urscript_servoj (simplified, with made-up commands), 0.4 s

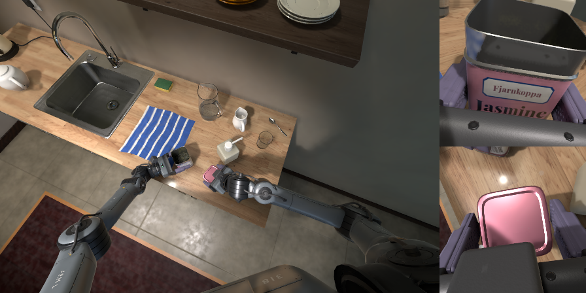R joints 2 31 -51 115 -12 -57 38, 374 -31 121, 48 34 -81, 58 -81 0, 83. L joints 39 22 -94 36 10 62 -131, 508 85 52, 17 -97 -17, -99 -17 0, 79. Torso joints 786. Base. Camera 214 -15 881, 35 -10 -93, -28 -96 0
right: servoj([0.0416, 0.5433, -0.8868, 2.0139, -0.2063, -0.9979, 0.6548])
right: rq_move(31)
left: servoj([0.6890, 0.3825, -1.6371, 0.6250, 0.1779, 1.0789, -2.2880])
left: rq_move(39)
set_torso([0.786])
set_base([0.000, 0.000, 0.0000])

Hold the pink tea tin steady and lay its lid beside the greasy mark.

right: servoj([0.0251, 0.6075, -0.9279, 1.8239, -0.2360, -0.6691, 0.5238])
right: rq_move(71)
left: servoj([0.6884, 0.3816, -1.6360, 0.6228, 0.1778, 1.0809, -2.2879])
left: rq_move(79)
set_base([0.000, 0.000, 0.0001])
